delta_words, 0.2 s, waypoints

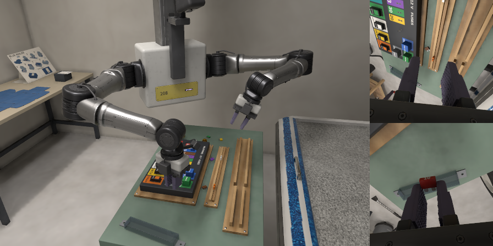R -49 553 704, 0 100 0, 81 0 -58, 18. L 198 484 980, -42 91 -1, 87 40 -28, 33. Base. Camera 705, -1 44 90, 100 2 0

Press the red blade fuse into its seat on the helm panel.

R right 0 close 18 L right 0 B496496505
